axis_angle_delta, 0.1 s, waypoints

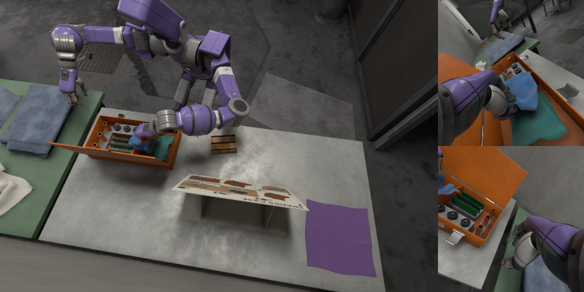R 504 -268 152, 0 0 -100, 99 17 0, 36, tips 15 21 124, 24 73 125, 6 72 125, -10 41 66. L 543 84 91, 1 -5 -100, -21 98 -5, 0, tips 14 -37 125, 23 -50 126, 6 -51 125, -10 -43 56. Base. Camera 878 532 955, -43 -17 -89, -38 92 1

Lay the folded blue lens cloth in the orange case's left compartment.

right position: 0.0 0.0 0.0; rotation: -0.04 -0.06 -1.00 0.2; gripper: 3.7; thumb: 0.0 -0.1 0.0; index: 0.0 0.0 0.0; middle: 0.0 0.0 0.0; ring: 0.0 0.0 0.0
left position: -0.8 0.8 -0.7; rotation: -0.03 0.10 -0.99 0.7; thumb: 0.5 -3.6 -1.8; index: -0.5 1.8 -0.8; middle: -0.1 1.6 -1.0; ring: 0.0 0.0 0.0
base: 0.0 0.0 0.0
